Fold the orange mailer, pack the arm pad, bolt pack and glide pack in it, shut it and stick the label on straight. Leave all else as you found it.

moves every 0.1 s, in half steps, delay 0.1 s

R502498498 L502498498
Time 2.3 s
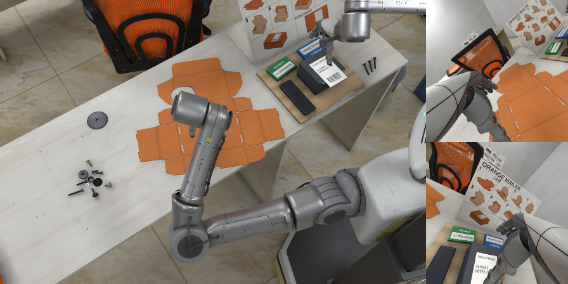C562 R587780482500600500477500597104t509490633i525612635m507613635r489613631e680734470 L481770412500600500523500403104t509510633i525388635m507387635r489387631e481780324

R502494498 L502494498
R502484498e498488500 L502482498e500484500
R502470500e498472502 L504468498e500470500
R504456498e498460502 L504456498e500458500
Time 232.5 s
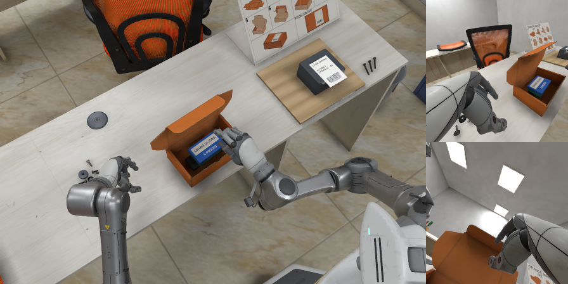C562 R502779396434544561472411535022t514524634i516578636m507547580r489543571e616818385 L442790374550585514527501404031t513482634i516417636m507453580r489456571e446796271

R493510478455466476500 L501520564512478461500
R493510478455464476500 L482520573512488465500
R491512478455464476500 L466518586513498471500
R491510480455464476500e509440554 L460516592511504477500
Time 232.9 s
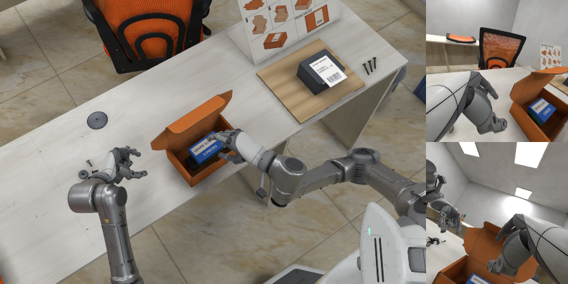C562 R499783390433570524447432551030t513519634i516583636m507547580r489543571e617810393 L441793389569566528538499408031t513482634i516417636m507453580r489456571e451799283

R489512481455466474500 L476512581507504486500
R487512481457472474500 L495508560504502494500
R477512479462488470500 L503502530
R465516480470506461500 L502496508502498502500
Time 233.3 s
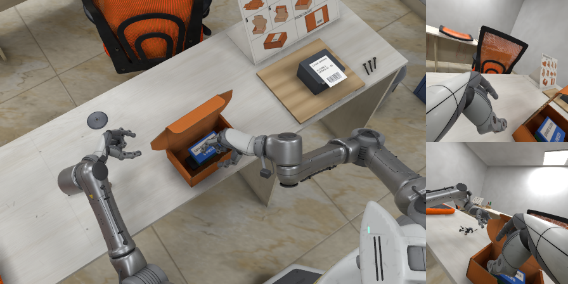C562 R496787385447583485425462555030t513518634i516583636m507547580r489543571e614798402 L437796405577557528535499406031t513482634i516417636m507453580r489456571e453794297

R453518478480522455500
R449522478486530453500 L502498498
R449526480488532453500
R455530484490530456500
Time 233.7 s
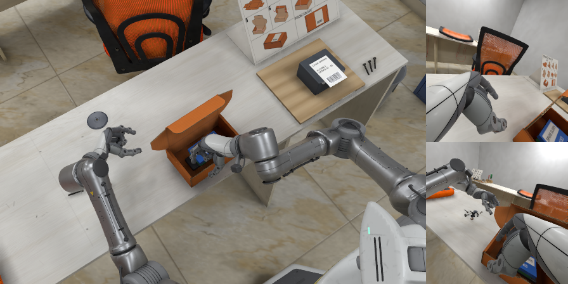C562 R487793380474594476429498570030t513518634i516583636m507547580r489543571e589787401 L436796405576558529536500407031t513482634i516417636m507453580r489456571e453794296

R471538489495522472500e435476477
R486546495497512486500
R496538500
R502526500
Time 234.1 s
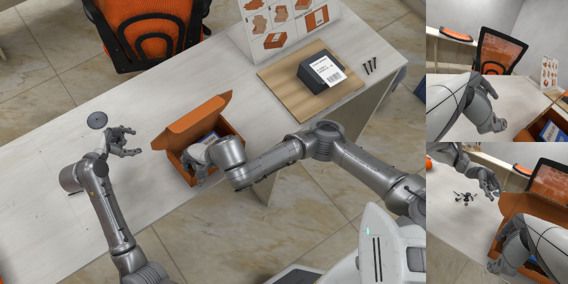C562 R481802378488596474440514579030t513518634i516583636m507547580r489543571e581785397 L437796406576558529536500407031t513482634i516417636m507453580r489456571e453795296

R504520498
R502522498500500498500 L504500500
R502522498 L512502505500498500500
Ri499502501 L525500513
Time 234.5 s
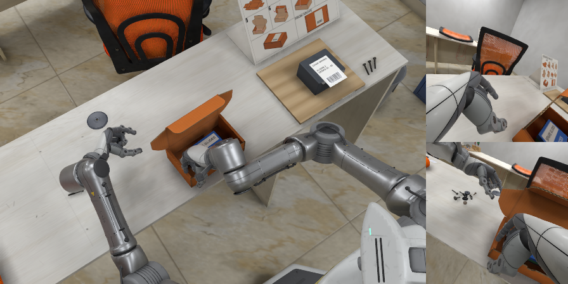C562 R481803378487596477440511580029t513518634i517582635m507547580r489543571e581786397 L437796405576558529536500407031t513482634i516417636m507453580r489456571e453795296

Ri499503501 L541500518500496500500
L551500518500494500500
Ri499504501 L550500508504494500500
Ri499505501 L542500496508492502500
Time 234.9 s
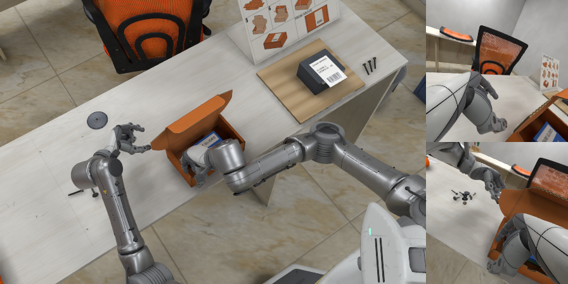C562 R481803378487596477440511580030t513518634i517581635m507547580r489543571e581786397 L446796409575558532539501408031t513482634i516417636m507453580r489456571e457801296

L533498480512488505500
L531492468516484507500
Ri499506501 L533488468518484507500
Ri499506502 L537484476518484507500
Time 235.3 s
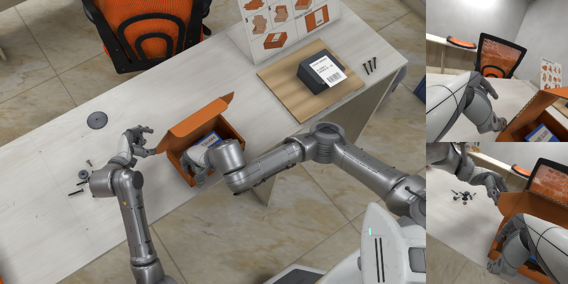C562 R481803378487596477440511580030t513518634i516581635m507547580r489543571e581786397 L453795405568557546548512413027t514478634i516417636m507453580r489456571e463812286

Ri499507502 L539482484516484507500t499505500
L544482492516484507500t499507500
L542484502514484505500t499507500
Ri499508501 L541486510512486501500t499506500
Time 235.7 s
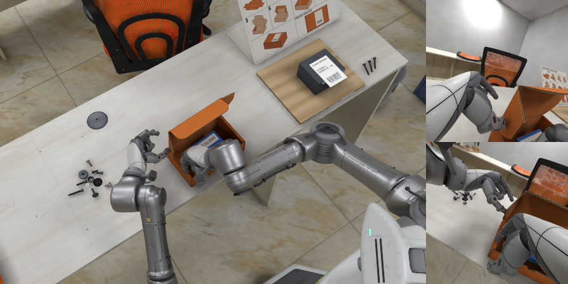C562 R481803378487596477440511580030t513518634i516582636m507547580r489543571e581786397 L460791402558554561557526422030t513481634i516417636m507453580r489456571e472821283

L535488520510488498500
L527494529508488498500
Ri499508500 L519496529506488498500
Ri499509500 L513500521504492498500t500499501
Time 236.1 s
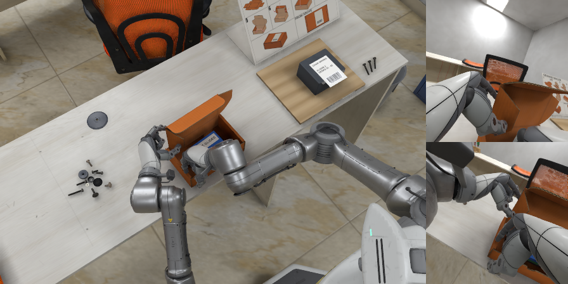C562 R481803378486596477440510580030t513518634i516582636m507547580r489543571e581786397 L466789406552550569564530430034t513486634i516417636m507453580r489456571e481825288

L500502500500500500500t500498501
Ri498509501 L485504481496508502500
Ri498509501 L471508473492514500500t501497500
Ri498509501 L463512476488516499500t501496500e445470477
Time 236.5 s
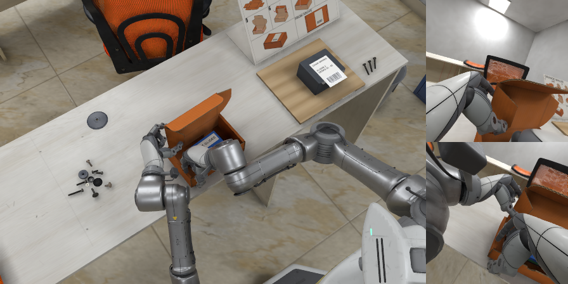C562 R481803378486596477440511579030t513518634i516583635m507547580r489543571e581786397 L465790405553550568563530428034t513485635i516417636m507453580r489456571e477823284

L459514484488516499500
Ri499510501 L462512492490514498500
L478506495494508498500
L492500498t500500499
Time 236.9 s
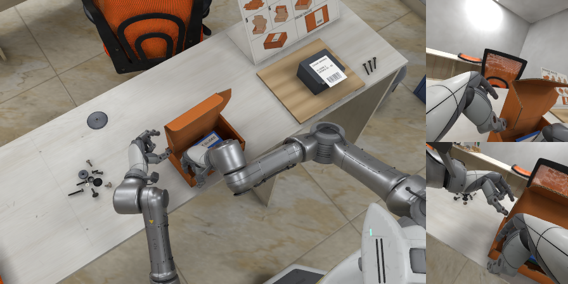C562 R481803378486596477440511579030t513518634i516582635m507547580r489543571e581786397 L457793401561554557555523420030t513481635i516417636m507453580r489456571e468818282

hold
Lt500501500
Ri498511501
hold
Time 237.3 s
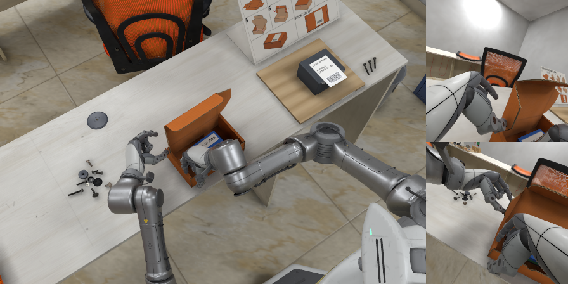C562 R481803378487596477440511579030t513518634i516582635m507547580r489543571e581786397 L456792401561554557555523419031t513482634i516417636m507453580r489456571e467817282

hold
Ri499512501 L500502502
hold
hold
hold
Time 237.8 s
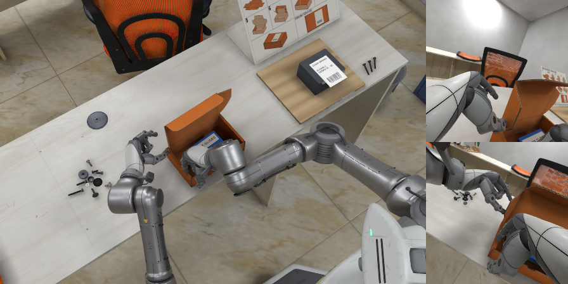C562 R481803378486596477440511580030t513518634i516583636m507547580r489543571e581786397 L456793401561555557555523419031t513482634i516417636m507453580r489456571e468817282

R508504504
R519484513494498498500
R546472536494498506500
R575462554495498512500i500496499 L504494496498500502500
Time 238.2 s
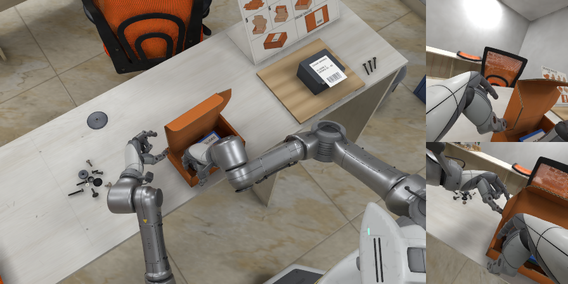C562 R485800382486596475439512579036t513518634i515594636m507547580r489543571e586786399 L456793402562554557555522419031t513482634i516417636m507453580r489456571e467818282

R593466566495496516500i501491499e606512539 L495488478492500502500
R597474569495496516500i501491499e620514534 L480486455486500503500
R598480573495496516500e627516526 L469484431478500503500
R594482576495496516500 L472482417472500505500
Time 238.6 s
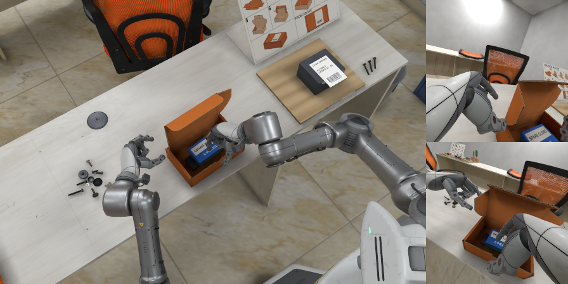C562 R505794397475592471436507577031t513518634i516584635m507547580r489543571e611789407 L452791393560561551555515418031t513482634i516417636m507453580r489456571e462814276

R584486584493494518500 L512488423474498509500
R569490595489492521500 L559498437481494513500
R555496607485490521500 L592508452483492517500
R544502616483490521500 L607510467483494517500
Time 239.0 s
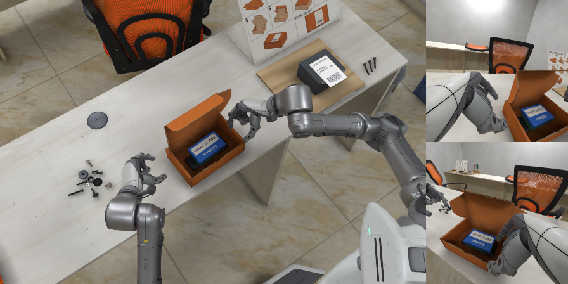C562 R520792417464585462431503572031t513518634i516584635m507547580r489543571e634791407 L461791378551574544558508419031t513482634i516417636m507453580r489456571e459813267

R538504618483490523500 L610508497481496515500
R534504619483490523500 L608502529477498515500e506490588
R514506615481490523500 L603498555473500513500
R489510611481490521500 L601498569471502513500
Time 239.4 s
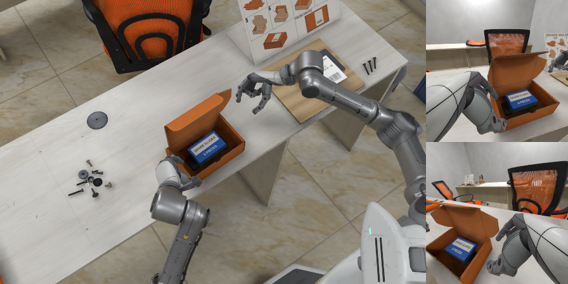C562 R525792442455572447425501566031t513518634i516584635m507547580r489543571e638788408 L483793382541585532560501420031t513482634i516417636m507453580r489456571e461811283

R455516596483490517500 L600498573473502513500
R430516575485492515500 L599498569477502511500e520444625
R426512544488494511500 L601502565479502511500e511428610
R439508517494498506500 L599506563483502511500e511420600
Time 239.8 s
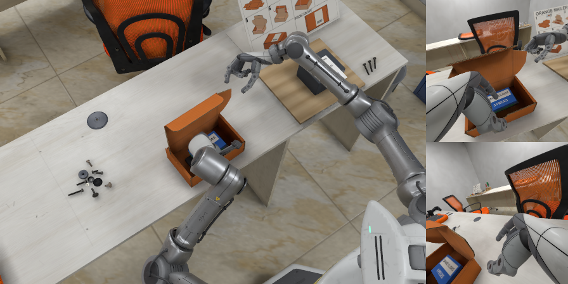C562 R513795459451558435420500560031t513518634i516584635m507547580r489543571e616781412 L505794398533593514560491420031t513482634i516417636m507453580r489456571e465798310

R466504502 L597510559484502509500e516422589
L587520552486502507500e532446575
R498498494500502498500 L558532533492502504500
L527542515498502502500
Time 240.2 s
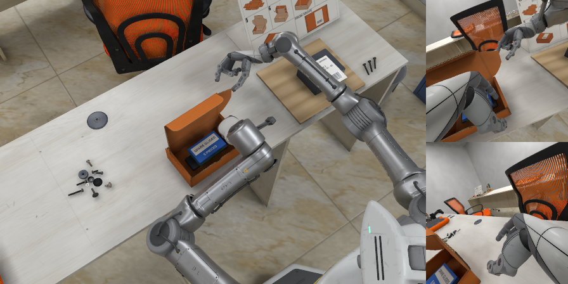C562 R509796460450557434420500560031t513518634i516584635m507547580r489543571e611779411 L522799408527596503560486421031t513482634i516417636m507453580r489456571e470787326

L506536502
L500526498
L502520496
L502524496
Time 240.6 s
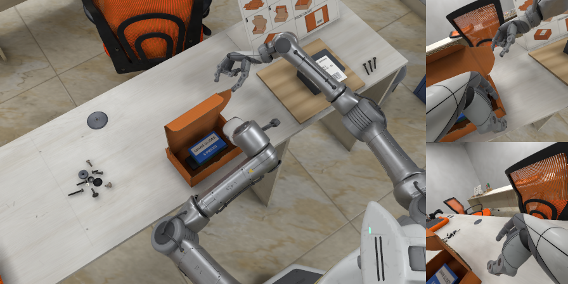C562 R508796459450557435420500560031t513518634i516584635m507547580r489543571e611779411 L523803409526596505560488421030t513482634i517418635m507453580r489456571e471789325

R492502490
R479502479500502500500 Li499498501
R468502465500504500500 Li499497501
R466502458502506502500
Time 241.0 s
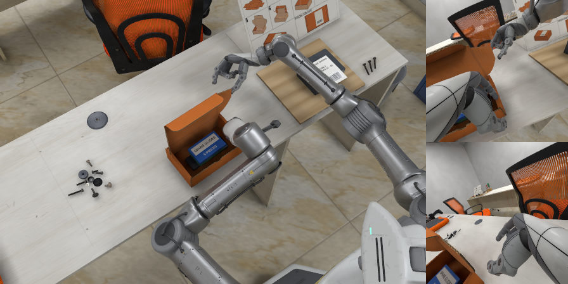C562 R505796455449557435421500562031t513518634i516584635m507547580r489543571e611782410 L522803409526596506560489421030t513482634i516419635m507453580r489456571e471790325

R478500457502506504500 Li499496502
R494500460504508506500
R510496465508512510500 Li499495502
R520492465511516514500 Li499494501
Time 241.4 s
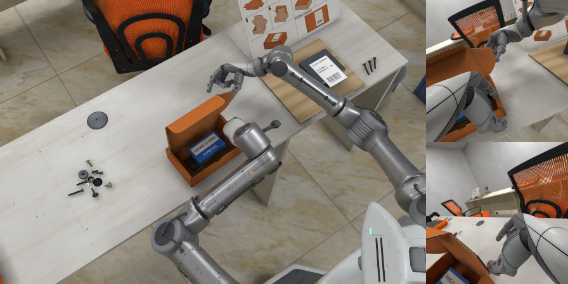C562 R502796447443558442426494567030t513519634i516584635m507547580r489543571e618791407 L522803409525596507560490420030t513482634i516419636m507453580r489456571e471790325

R520486461511518515500
R516484459513518517500t500498500
R506482458513516515500t499496501 Li499493501
R496480458511516514500t499494501
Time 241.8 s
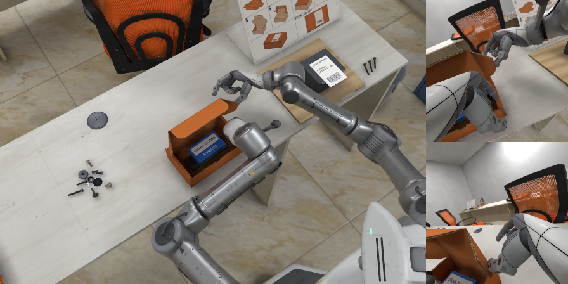C562 R506793440430556456437479575027t514522634i516584635m507547580r489543571e628803400 L523803409525597507560490421030t513482634i516419636m507453580r489456571e471790325

R484482459507514514500t499493501 Li500492500
R476484463505514512500
R469488473500514510500t499496500 Li500492500
R465492484498514510500 Li499492501
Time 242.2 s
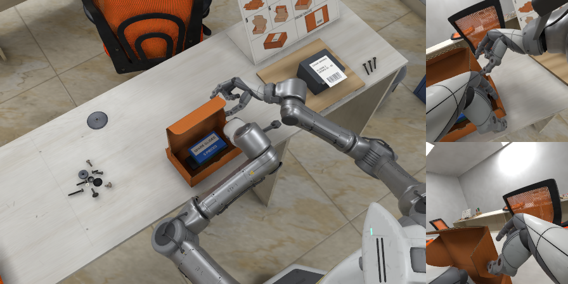C562 R502789433421551466447471580034t513515634i516584635m507547580r489543571e624812392 L523803409525597507560490421031t513482634i517418635m507453580r489456571e471790325

R467498490498512508500 Li499492501
R478500495t500501500
R500502504500500500500t500502500 Li499491502
R522506509502492496500t500503500
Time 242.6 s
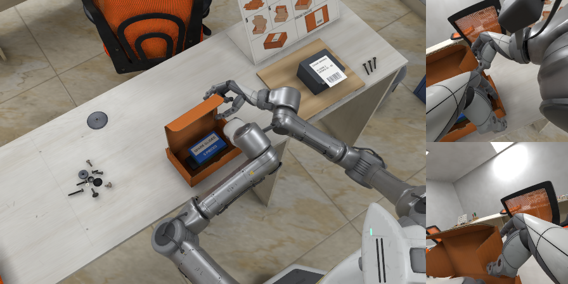C562 R498788432418548470452469582034t513515634i516584635m507547580r489543571e619815388 L523803409526596507560490420031t513482634i516418635m507453580r489456571e471790325

R533510518500486490500
R535512528497484488500t501503500
R530514535495484488500t501503500 Li499490501
R522512535494486490500
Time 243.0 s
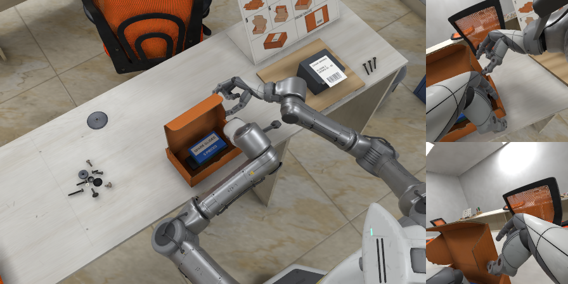C562 R505791437425553460441474577031t513518634i516584635m507547580r489543571e628806397 L523803409525596507560490421030t513482634i516418636m507453580r489456571e471790325

R511506523t500501500
Li499489500
hold
R500500500
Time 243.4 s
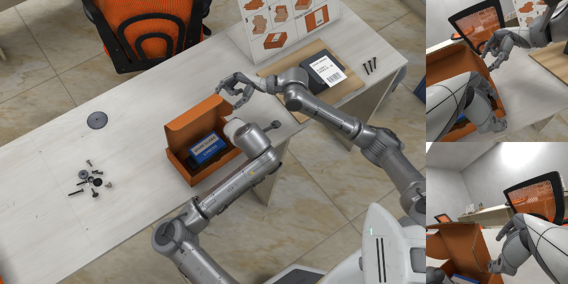C562 R507792440428554457438477575030t513519634i516584635m507547580r489543571e630803400 L523803409525596507560490421031t513482634i516418635m507453580r489456571e471790325

hold
Li499489501
R498502500 Li499488501
R496504500
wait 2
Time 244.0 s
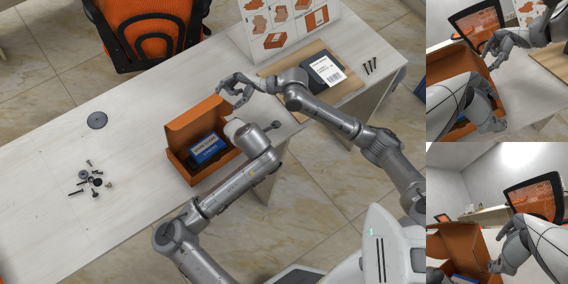C562 R506793440428554457438477575030t513519634i516584635m507547580r489543571e630803400 L523803409525596507560490420031t513482634i516417635m507453580r489456571e471790325

hold
R500492498508494502500 L498500496
R502482496518488505500 L492478492
R504470494530482509500 L467462478502500494500
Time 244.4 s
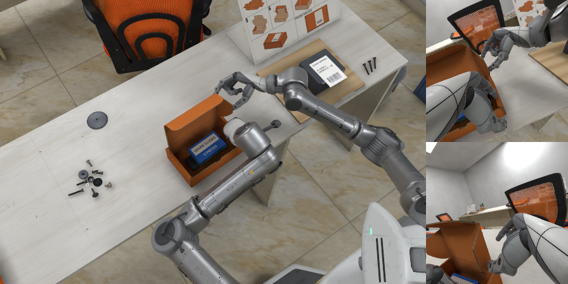C562 R506791440429556458435471571030t513519634i516584635m507547580r489543571e630802401 L522801409526596505560487421036t513482634i515407636m507453580r489456571e471789326

R505458488539476512500 L444454455510502492500i501506500
R503454484543472514500 L421466436514504489500i501510500e432510417
R503458488543472514500 L406480428514504491500i501509499
R504460492543474514500 L402486427514504491500
